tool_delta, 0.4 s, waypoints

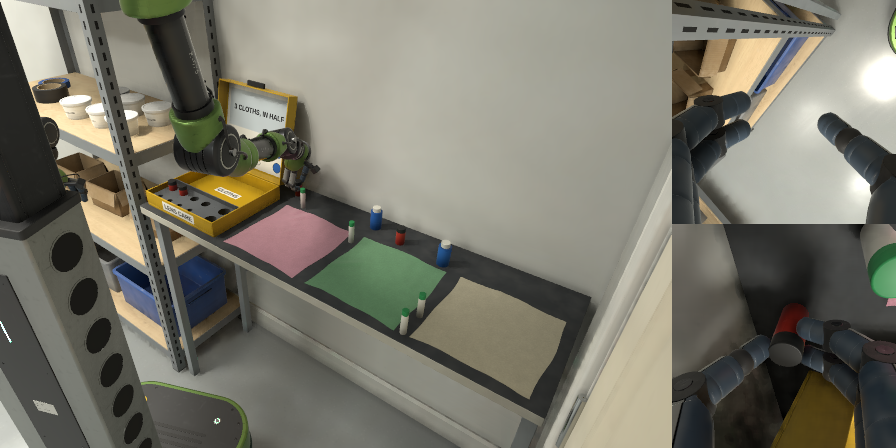R -106 668 1270, -2 93 37, -59 29 -75, 18, tips 0 -17 145, 12 18 147, -12 18 147. L -684 635 1040, 3 88 48, -6 48 -88, 50, tips 0 34 145, 12 -32 147, -12 -32 147. Base. Camera 718, 1 54 84, 100 -2 0

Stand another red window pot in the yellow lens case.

R500500496500500500485t500508497i500493498m500493498 L500500500500500500501t500500500i500500500m500500500 B500500500
